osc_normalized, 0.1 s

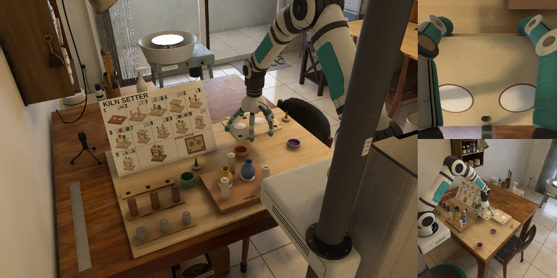R 602 -9 132, -4 0 -100, 80 59 -3, 158, tips 0 -74 150, 66 -25 149, 64 85 136, -62 83 138, -103 -36 134. Base. Camera -374 554 860, 77 -29 -57, -38 -93 -4

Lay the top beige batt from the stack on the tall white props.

[-0.115, 0.091, 0.030, 0.000, 0.000, 0.000, -1.00, 0.000, 0.000, 0.000, 0.000, 0.007, 0.000, 0.000, 0.000, 0.000, 0.000, 0.000, 0.000, 0.000, 0.000, 0.000, 0.000, 0.000, 0.000]
